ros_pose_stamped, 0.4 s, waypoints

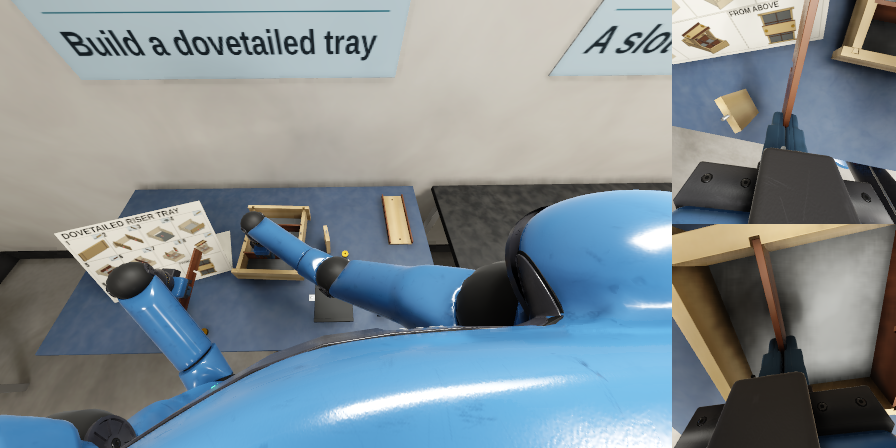R 526 106 53, -1 0 -100, 94 -33 -1, 8. L 416 350 184, 20 7 -98, -31 -94 -14, 5. Base. Camera 96 -21 856, 51 -17 -84, -31 -95 0
right_pose: {position: {x: 0.5263, y: 0.1055, z: 0.0528}, orientation: {x: -0.817, y: -0.577, z: 0.001, w: 0.002}}
right_gripper: {position: 0.0076}
left_pose: {position: {x: 0.4159, y: 0.3501, z: 0.1842}, orientation: {x: -0.980, y: 0.165, z: -0.095, w: 0.053}}
left_gripper: {position: 0.0050}
base: {forward: 0.0000, left: 0.0000, turn_left: 0.000}

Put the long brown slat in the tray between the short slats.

right_pose: {position: {x: 0.5267, y: 0.1056, z: 0.0570}, orientation: {x: -0.818, y: -0.575, z: -0.003, w: 0.002}}
right_gripper: {position: 0.0302}
left_pose: {position: {x: 0.4183, y: 0.3465, z: 0.1847}, orientation: {x: -0.980, y: 0.166, z: -0.097, w: 0.053}}
left_gripper: {position: 0.0002}
base: {forward: 0.0001, left: 0.0001, turn_left: 0.001}
